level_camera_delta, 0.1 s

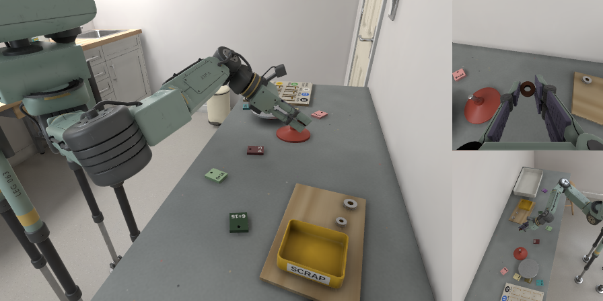R 180 323 659, 80 60 -2, -6 4 -100, 26. Camera 452, -3 53 85, 100 5 0

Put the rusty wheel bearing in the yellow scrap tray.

R494496446501507499474
